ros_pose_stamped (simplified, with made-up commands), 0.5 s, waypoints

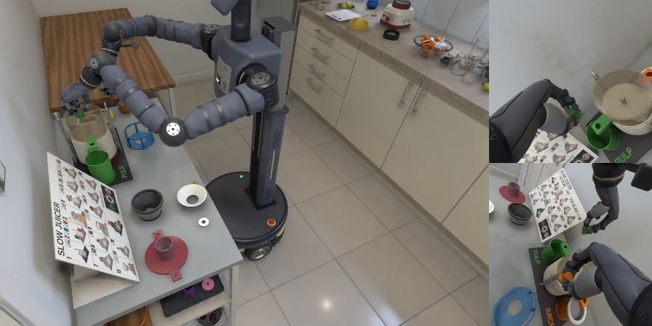R 526 -157 1040, 2 2 -100, 69 73 3, 8, tips 14 31 124, 23 55 125, 7 54 125, -10 43 56, -22 41 51. L 652 -35 1055, 9 -2 -100, -96 25 -9, 8, tips 16 -34 124, 24 -57 125, 7 -57 124, -11 -43 56, -22 -42 51. Base. Camera 559 1033 1718, -34 -63 -69, -90 44 4
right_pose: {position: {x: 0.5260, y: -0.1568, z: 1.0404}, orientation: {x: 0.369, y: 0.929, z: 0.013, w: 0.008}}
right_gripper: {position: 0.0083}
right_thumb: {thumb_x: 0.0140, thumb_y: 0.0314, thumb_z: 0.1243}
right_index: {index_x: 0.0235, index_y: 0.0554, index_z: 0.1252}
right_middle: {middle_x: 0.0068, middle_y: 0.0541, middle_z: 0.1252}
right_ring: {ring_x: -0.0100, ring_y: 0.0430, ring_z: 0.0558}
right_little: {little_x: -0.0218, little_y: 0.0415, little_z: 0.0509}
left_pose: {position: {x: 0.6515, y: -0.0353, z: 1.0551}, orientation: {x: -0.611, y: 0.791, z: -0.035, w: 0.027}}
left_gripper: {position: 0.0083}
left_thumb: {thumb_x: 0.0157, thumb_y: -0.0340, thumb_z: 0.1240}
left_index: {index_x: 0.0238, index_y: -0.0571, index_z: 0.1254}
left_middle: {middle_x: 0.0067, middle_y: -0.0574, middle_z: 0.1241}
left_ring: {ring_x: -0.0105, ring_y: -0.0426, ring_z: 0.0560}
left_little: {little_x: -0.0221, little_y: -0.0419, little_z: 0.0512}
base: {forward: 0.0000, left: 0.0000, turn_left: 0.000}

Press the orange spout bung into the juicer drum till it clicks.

right_pose: {position: {x: 0.5718, y: -0.2442, z: 1.0839}, orientation: {x: 0.521, y: 0.853, z: 0.025, w: 0.018}}
right_gripper: {position: 0.0000}
right_thumb: {thumb_x: 0.0149, thumb_y: 0.0424, thumb_z: 0.1213}
right_index: {index_x: 0.0220, index_y: 0.0479, index_z: 0.1227}
right_middle: {middle_x: 0.0058, middle_y: 0.0486, middle_z: 0.1226}
right_ring: {ring_x: -0.0099, ring_y: 0.0426, ring_z: 0.0560}
right_little: {little_x: -0.0213, little_y: 0.0413, little_z: 0.0511}
left_pose: {position: {x: 0.6509, y: -0.0332, z: 0.9868}, orientation: {x: -0.611, y: 0.791, z: -0.036, w: 0.027}}
left_gripper: {position: 0.0000}
left_thumb: {thumb_x: 0.0173, thumb_y: -0.0493, thumb_z: 0.1189}
left_index: {index_x: 0.0218, index_y: -0.0476, index_z: 0.1217}
left_middle: {middle_x: 0.0060, middle_y: -0.0505, middle_z: 0.1210}
left_ring: {ring_x: -0.0108, ring_y: -0.0428, ring_z: 0.0557}
left_little: {little_x: -0.0215, little_y: -0.0412, little_z: 0.0514}
